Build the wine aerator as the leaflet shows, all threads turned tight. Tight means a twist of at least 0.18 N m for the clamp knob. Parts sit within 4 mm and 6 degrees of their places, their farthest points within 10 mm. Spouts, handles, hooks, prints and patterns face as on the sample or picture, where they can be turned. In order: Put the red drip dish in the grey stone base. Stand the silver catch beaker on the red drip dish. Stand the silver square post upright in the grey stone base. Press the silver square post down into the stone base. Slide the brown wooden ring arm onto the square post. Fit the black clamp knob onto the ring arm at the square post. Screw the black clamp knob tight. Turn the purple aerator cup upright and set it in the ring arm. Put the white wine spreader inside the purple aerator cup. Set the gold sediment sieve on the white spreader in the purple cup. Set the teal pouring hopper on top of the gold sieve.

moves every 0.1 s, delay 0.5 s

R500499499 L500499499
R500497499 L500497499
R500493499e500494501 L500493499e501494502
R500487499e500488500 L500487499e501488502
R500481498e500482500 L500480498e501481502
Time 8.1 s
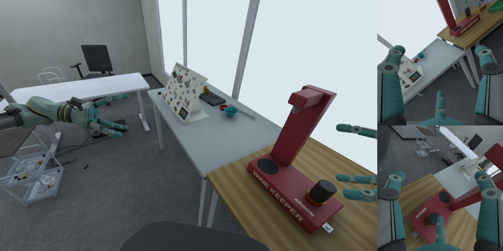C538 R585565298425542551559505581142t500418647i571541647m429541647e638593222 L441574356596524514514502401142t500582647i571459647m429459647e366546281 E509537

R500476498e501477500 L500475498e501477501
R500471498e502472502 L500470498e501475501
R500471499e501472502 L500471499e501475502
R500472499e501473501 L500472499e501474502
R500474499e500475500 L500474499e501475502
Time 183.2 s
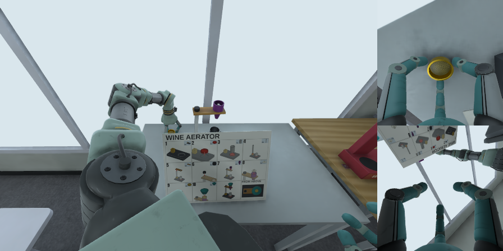C541 R576576269445500583449421466060t500462646i533519646m467519647e599615162 L471657416500600500598500518054t500534647i531483647m469482647e443565360 E556540

Lt500489496i486508494m515508494
Li487508495m514508495
hold
L500496498
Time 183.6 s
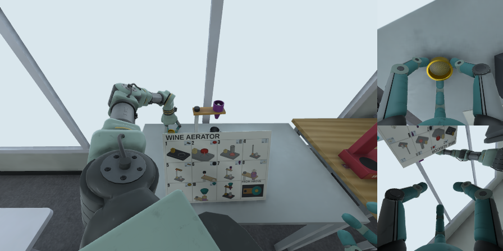C541 R576576269445500583449421466060t500462646i533519646m467519647e599615162 L471657416500600500598500518049t500532647i529483647m472483647e443565360 E556540

L500485499
L500472499
L500455499
L500442498
L502434497
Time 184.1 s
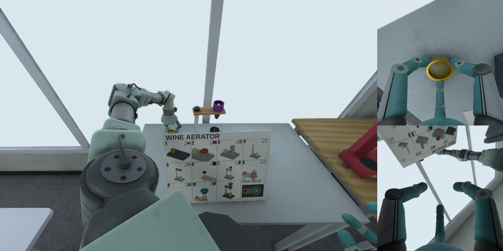C541 R576576269445500583449421466060t500462646i533519646m467519647e599615162 L471657416500600500598500518048t500531646i528484646m472484646e443565360 E556540

L506432497
L512433495
L518435494
L525437492
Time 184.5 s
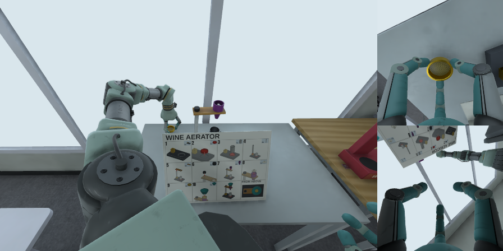C541 R576576269445500583449421466060t500462646i533519646m467519647e599615162 L471644416500600500598500518048t500531646i528484646m472484646e438561358 E556540

L531440491
L538445489e524485509
L544449487e529483510
L549454485i486507496e534482511
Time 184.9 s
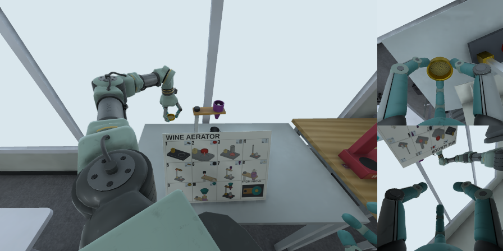C541 R576576269445500583449421466060t500462646i533519646m467519647e599615162 L476618415500600500598499518048t500531646i528484646m472484646e435556357 E556540

L552459485e536481509
L554462484e542480510
L555463484
L556465484
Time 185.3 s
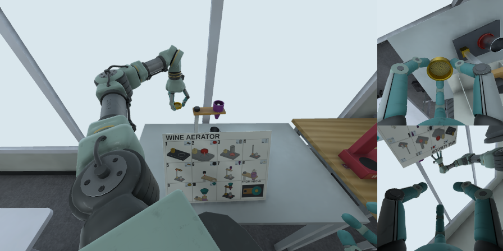C541 R576576269445500583449421466060t500462646i533519646m467519647e599615162 L488601412500600500598499518048t500531646i528484646m472484646e441552359 E556540

L557467484
L558474483
L557483483
L546503486
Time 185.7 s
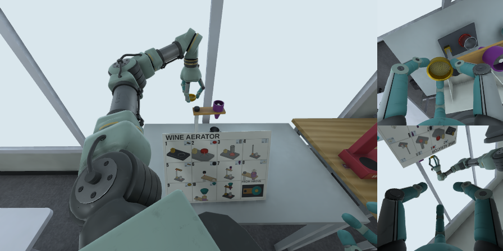C541 R576576269445500583449421466060t500462646i533519646m467519647e599615162 L510585406500600500598500518048t500531646i528484646m472484646e454544363 E556540

L531521490
L514529495
L505525498
L500514499
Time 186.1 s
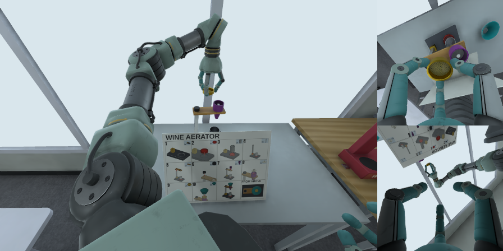C541 R575576269445500583449421466060t500462646i533519646m467519647e599615162 L528577402500600500598500518048t500531646i528484646m472484646e471537364 E556540

L499506498
hold
hold
hold
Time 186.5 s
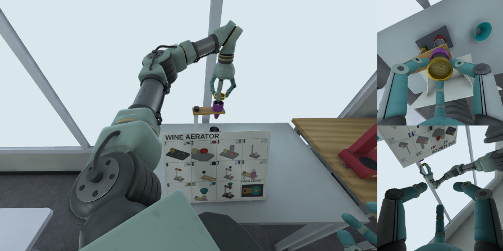C541 R575576269445500583449421466060t500462646i533519646m467519647e599615162 L536586399500600500598500518048t500531646i528484646m472484646e476542364 E556540

hold
hold
hold
L498498498
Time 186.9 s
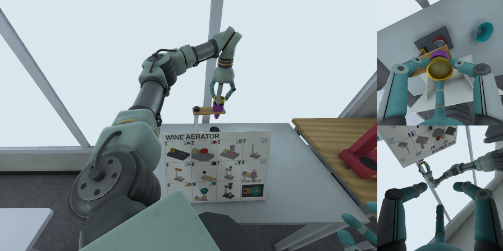C541 R575576269445500583449421466060t500462646i533519646m467519647e599615162 L536588399500600500598500518048t500531646i528484646m472484646e476543364 E556540

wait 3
L500500498501500500500
L500501499
L500505499
L499507499
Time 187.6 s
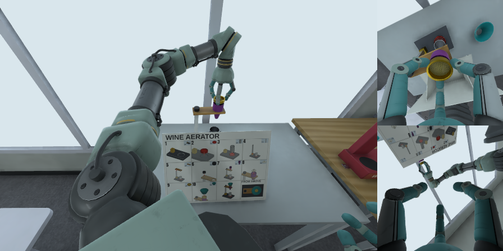C541 R575576269445500583449421466060t500462646i533519646m467519647e599615162 L536588399500600500598500518048t500531646i528484646m472484646e475543364 E556540

L499506498
Lt500490497i486507495m514507495
hold
hold
hold
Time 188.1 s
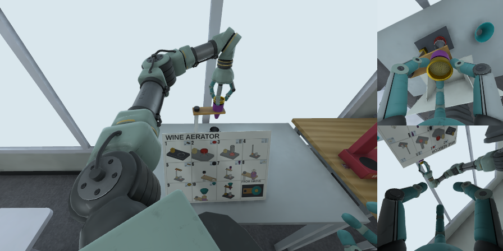C541 R575576269445500583449421466060t500462646i533519646m467519647e599615162 L536589400500600501598500518048t500531646i528484646m472484646e475544365 E556540

hold
L500499498t500495499i493504498m507504498
Lt500500499i499500500m501500500
Lt500501500i501499500m499499500
Lt500502500i502499500m498499500
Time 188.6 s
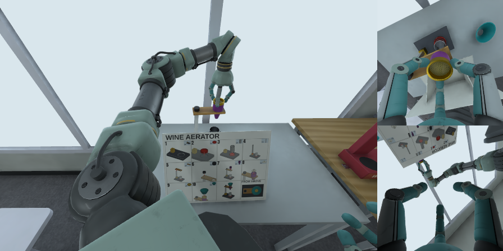C541 R575576269445500583449421466060t500462646i533519646m467519647e599615162 L536591399500600501598500518048t500531646i528484646m472484646e475545365 E556540

L499497499t500503500i503498500m497498500
L499495499t500508500i507496500m493496500
L499489499t500509500i507496500m493496500
L500481498
L500471498
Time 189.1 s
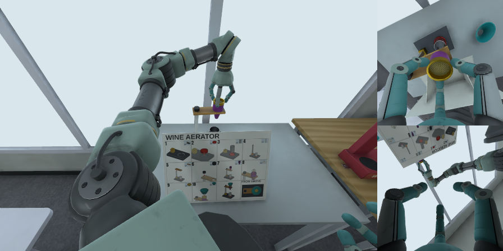C541 R575576269445500583449421466060t500462646i533519646m467519647e599615162 L536591399500600501598500518052t500533646i530483647m471483646e475545365 E556540

L500463498
L500462498
L500465498
L499472498
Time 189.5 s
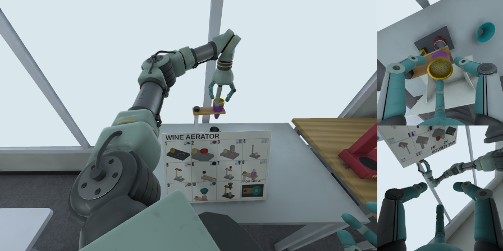C541 R575576269445500583449421466060t500462646i533519646m467519647e599615162 L536588399500600501598500518068t500542646i536479647m464479646e475543364 E556540

L499479498
L499487498
hold
hold
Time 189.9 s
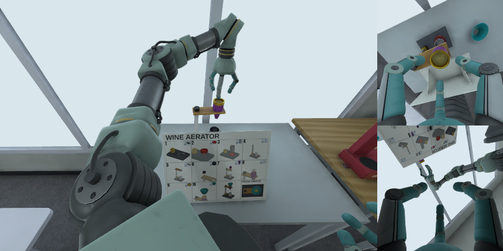C541 R575576269445500583449421466060t500462646i533519646m467519647e599615162 L536576399500600501598500518069t500543646i537479647m463478646e478536363 E556540

hold
B501499498
B507495488
B518487473
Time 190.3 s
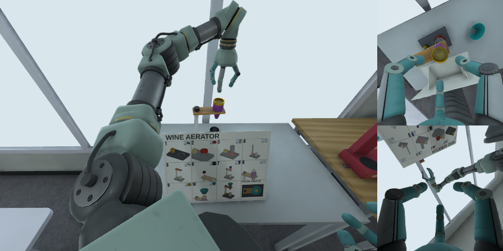C541 R575576269445500583449421466060t500462646i533519646m467519647e599615162 L536570399500600501598500518069t500543646i537479647m463478646e479532362 E556540

B527480459
B528478457
B522483467
B512491483
B510496486
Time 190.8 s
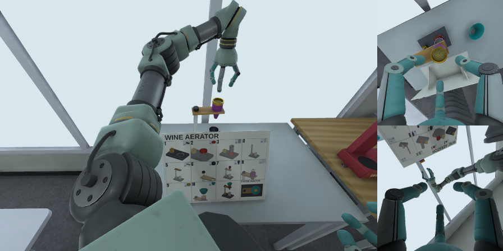C541 R576575269445500583449421466060t500462646i533519646m467519647e602615160 L536570399501600501598499518069t500543646i537479647m463478646e485532362 E556540

B518496475
B529493461
B533492458
B528493466
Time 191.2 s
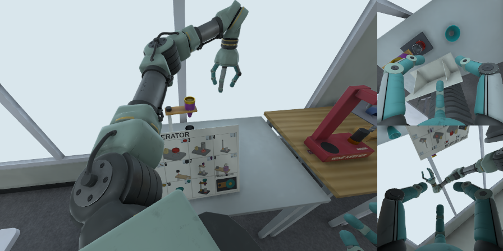C541 R574577269445499583450420466060t500462646i533519646m467519647e594615162 L534571399499600501598501518070t500543646i537479647m463478646e474532362 E556540

B515496483
hold
hold
hold
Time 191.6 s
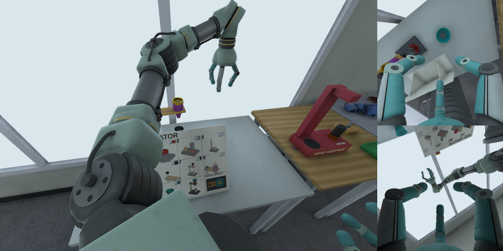C541 R577575269445500584448421466060t500462646i533519646m467519647e604615162 L537570400502600501598498518070t500543646i537479647m463478646e488532363 E557540

hold
hold
hold
hold
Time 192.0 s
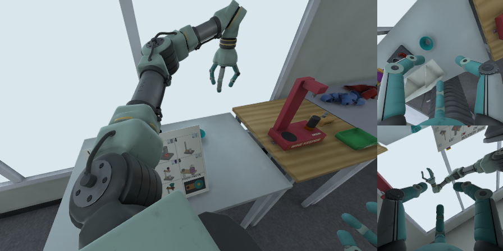C541 R573576268445499583450421466060t500462646i533519646m467519647e595615161 L533570399499600501598500518070t500543646i537479647m463478646e473532362 E556540

hold
hold
hold
hold
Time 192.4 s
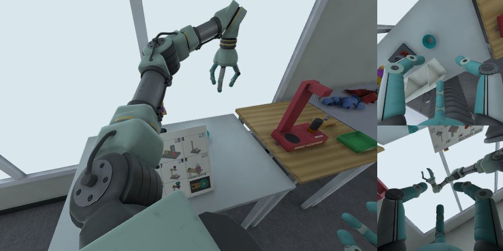C541 R576576269445500583449421466060t500462646i533519646m467519647e599615162 L536571400500600501598500518070t500543646i537479647m463478646e480532362 E556540

L498510499t500504500i503498500m497498500
L493521498501500500500t500512500i510494500m489494500
L487536498504500499500t500519500i517490500m483491500
L483545498506500497500i514492500m486492500
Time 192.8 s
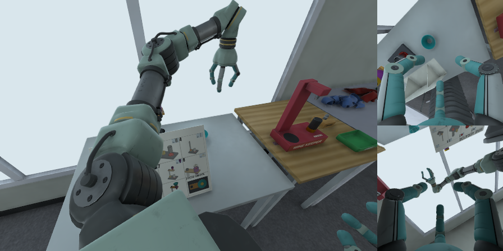C541 R575576269445500583449421466060t500462646i533519646m467519647e599615162 L535570399500600501598499518070t500543646i537479647m463478646e478532362 E556540

L481554498508500496500
L480557498510500496500t500503500
L481558497511500496500
L481557497511500496500
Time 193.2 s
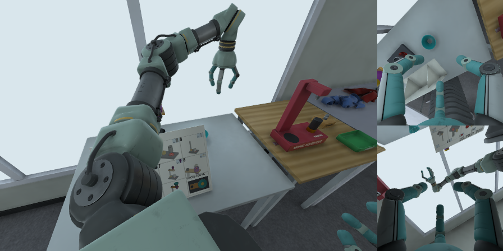C541 R575576269445500583449421466060t500462646i533519646m467519647e598615162 L534575399500600502598500518084t500550646i543475647m457475647e474537363 E556540

L481557497511500496500
L481557498511500496500
L481557498510500496500
L482555498509501496500
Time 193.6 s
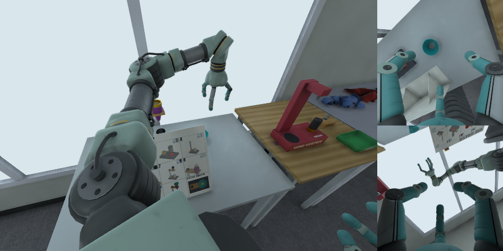C541 R575576269445500583449421466060t500462646i533519646m467519647e599615162 L528595399504599512598494517109t500562646i554469647m446469647e460550364 E556540

L485549498507501497500
L489542499505500498500
L493532502
L497523503
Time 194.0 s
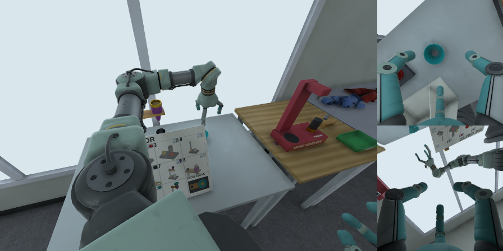C541 R575576269445500583449421466060t500462646i533519646m467519647e599615162 L521616400508596526598487516109t500563646i554469647m446469647e448559362 E556540

L499512502
L500504500
hold
hold
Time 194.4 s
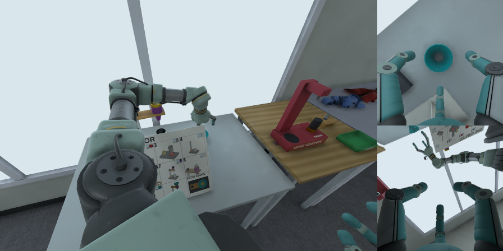C541 R576576269445500583449421466060t500462646i533519646m467519647e599615162 L517634400512594533597483515109t500563646i554469647m446469647e444563360 E556540

hold
hold
hold
L500498499
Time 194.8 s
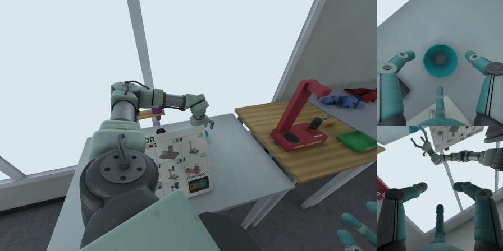C541 R575576269445500583449421466060t500462646i533519646m467519647e599615162 L516639401512593534597482515109t500563646i554469647m446469647e444564360 E556540

hold
L500498499
hold
L500498499
hold
L501503500t500492500i496502500m504503500
L501511503
L502521506500501500500t500494500i496502500m504503500
L503527509t500499500i496502500m505502500
L504526509500501499500i496503500m505502500
L503521507i496503500m505502500
L502513504t500498500i496503500m504503500
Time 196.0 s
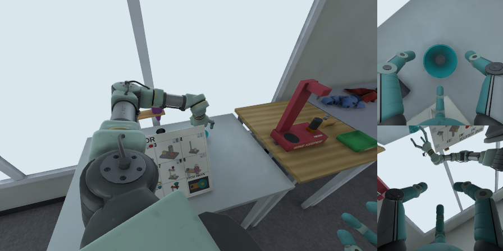C541 R576576269445500583449421466060t500462646i533519646m467519647e599615162 L516640401512593534597482515104t500559647i552470647m448470647e445564361 E556540

L500506501t500497500i496502500m504503500
Lt500496500i496502500m504503500
Lt500496500i496502500m504502500
Lt500495500i496502500m504502500
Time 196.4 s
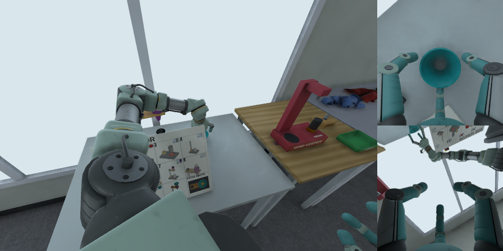C541 R576576269445500583449421466060t500462646i533519646m467519647e599615162 L518649405512594533597482514094t500556647i548472647m453473647e449568361 E556540

Lt500495500i496502500m504502500
Lt500501500i499500500m501500500
Lt500496500i494503500m506503500
Lt500492499i489507498m511507498
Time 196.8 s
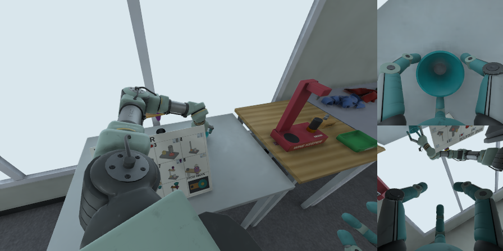C541 R575576269445500583449421466060t500462646i533519646m467519647e599615162 L518652406513593533597482514085t500552646i543475647m457476647e450569361 E556540

Lt500487498i485509497m515509497
hold
Lt500489499
Lm515509497
hold
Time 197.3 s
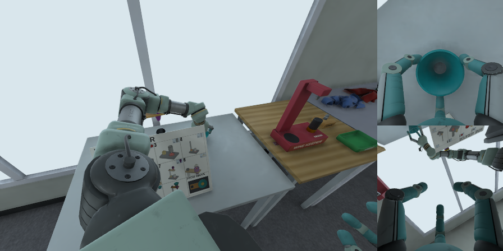C541 R575576269445500583449421466060t500462646i533519646m467519647e599615162 L518652406513593533597482514079t500549647i540477647m460477647e450569361 E556540

L500492499
L500480499
L498464497
L496450494500499500500
L491442489500498500500
L486440483500497500500m514510497
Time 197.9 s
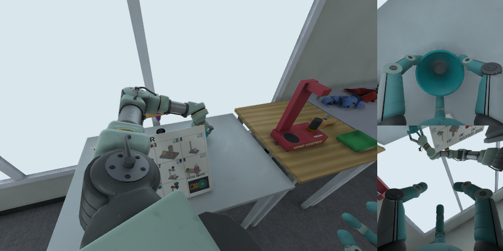C541 R575576269445500583449421466060t500462646i533519646m467519647e599615162 L518652406513593533597482514077t500548646i539477646m460477647e450569361 E556540

L480442477500496500500
L476445472499495501500
L473447469499494501500
L470450468499494501500
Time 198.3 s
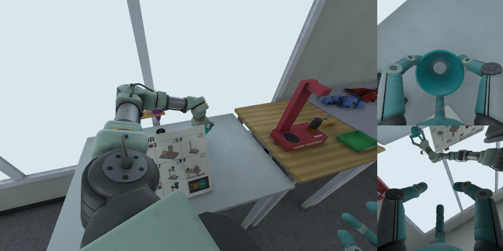C541 R575576269445500583449421466060t500462646i533519646m467519647e599615162 L517637404513593534597482515077t500548646i539477646m460477647e445564360 E556540

L467451469500494500500
L465451472500495500500
L462450478499495500500
L460450486499494501500
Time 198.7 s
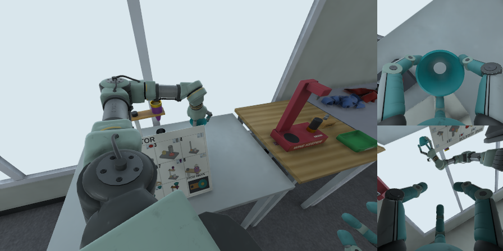C541 R575576269445500583449421466060t500462646i533519646m467519647e599615162 L510619397511594534596482519077t500548646i539477646m460477647e435557357 E556540

L459450494499494501500e480497487
L459450502499494501500e484499488
L458451509499494500500e487499490
L458452515500494500500e491492491
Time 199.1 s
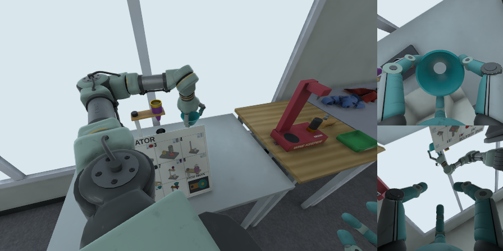C541 R576576269445500583449421466060t500462646i533519646m467519647e599615162 L498602387509593535595482526077t500548646i539477646m460477647e423553351 E556540

L456457520500495500500e490486490
L454464523500496501500e487481487
L459482520500497501500e485484485
L469505515
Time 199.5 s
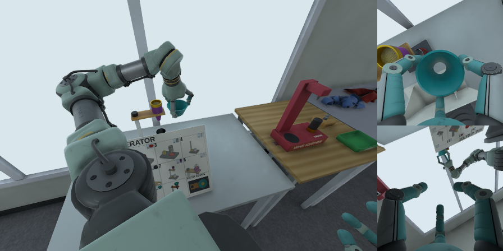C541 R576576269445500583449421466060t500462646i533519646m467519647e599615162 L484584385506594534593483533077t500548646i539477646m460477647e416552346 E556540

L482522508
L492526503501499500500
L498519500
L500509498
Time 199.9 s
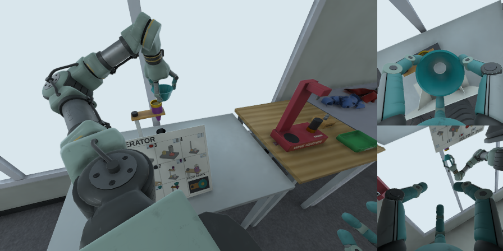C541 R576576269445500583449421466060t500462646i533519646m467519647e599615162 L468571393504594534591483538077t500548646i539477646m460477647e411547341 E556540

hold
hold
hold
hold
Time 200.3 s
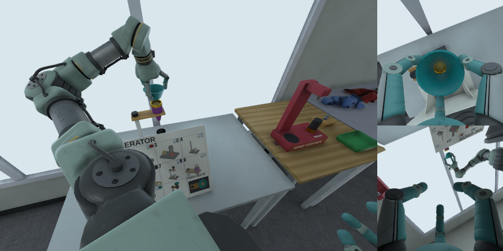C541 R576576269445500583449421466060t500462646i533519646m467519647e599615162 L462578396503594534590483540077t500548646i539477646m460477647e407548337 E556540

L499500500500500499500
L499502501499500498500
L499504500
L499504499
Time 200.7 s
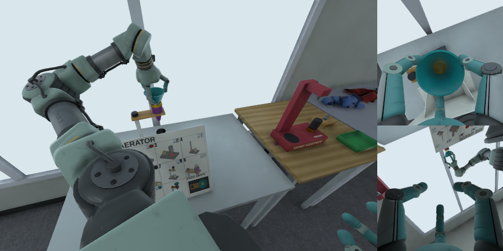C541 R576576269445500583449421466060t500462646i533519646m467519647e599615162 L461579396503594534590483540077t500548646i539477646m460477647e407549337 E556540

L500505498
L500504498i488508498m514511497
hold
L500500499
hold
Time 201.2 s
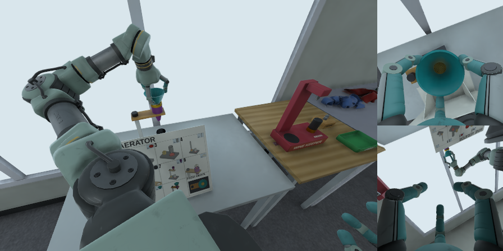C541 R576576269445500583449421466060t500462646i533519646m467519647e599615162 L461581397504594533590482540077t500548646i539477646m460477647e407549336 E556540

hold
hold
L500499498t500495500i494504500m507505499
Lt500499500i500500501m500500501
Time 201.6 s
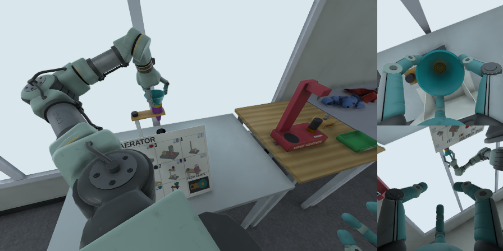C541 R576576269445500583449421466060t500462646i533519646m467519647e599615162 L461583397504594533590482540077t500548646i539477646m460477647e406549336 E556540

Lt500501500i501499500m499499500
L499498498t500503500i502499500m498499500
L499497498t500504500i503498500m497499500
L499495498t500508500i508496500m492496500
L499489495t500508500i510495500m491495500
L499481492t500505500
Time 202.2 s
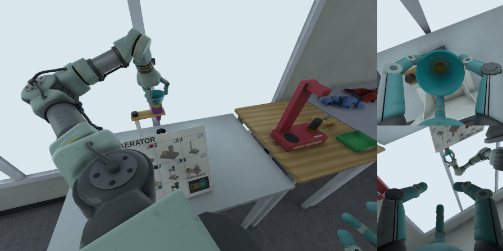C541 R576576269445500583449421466060t500462646i533519646m467519647e599615162 L461583397504594533590482540081t500550646i541476647m458476647e406550336 E556540

L499470484e502494501
L500462476e501492500
L500460466e497487495
L502462459e494479490
L502468454e492474485
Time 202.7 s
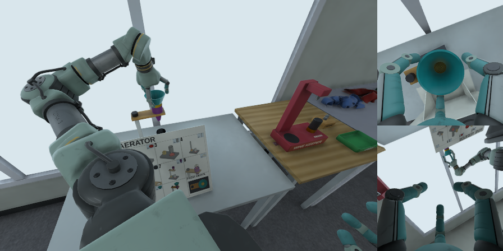C541 R576576269445500583449421466060t500462646i533519646m467519647e599615162 L461581396504594533590482540098t500558647i549472647m451472647e406549336 E556540

R499499498 L503473453
L503479457500500500500
L503485463
L502490472e497489492
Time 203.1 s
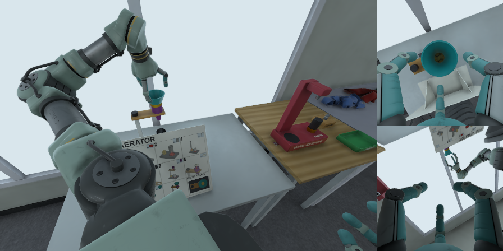C541 R576576269445500583449421466060t500462646i533519646m467519647e599615162 L461567385504594534590482540101t500559647i551471647m449471647e405544334 E556540

L502492479e497490493
L501495487e498492495
Le500497499
hold
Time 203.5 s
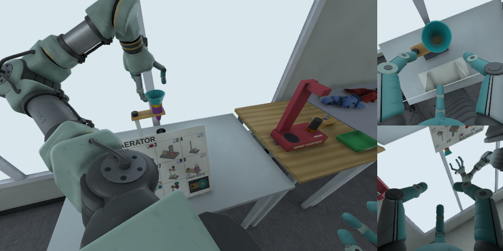C541 R576576269445500583449421466060t500462646i533519646m467519647e599615163 L462559372504594534590482540102t500559647i551471647m449471647e403537329 E556540

hold
hold
hold
hold
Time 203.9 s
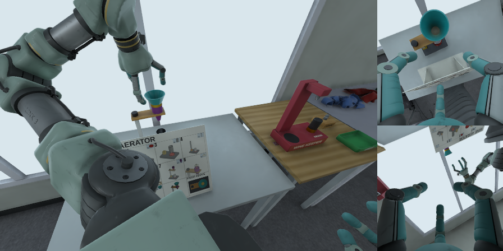C541 R576576269445500583449421466060t500462646i533519646m467519647e599615163 L463557365504594534590482540102t500559647i551471647m449471647e402535327 E556540

hold
hold
hold
hold
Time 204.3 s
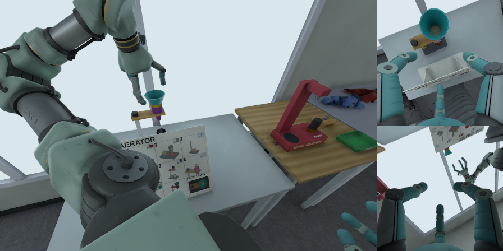C541 R576576269445500583449421466060t500462646i533519646m467519647e599615162 L463557365504594534590482540102t500559647i551471647m449471647e402535327 E556540

hold
hold
hold
hold
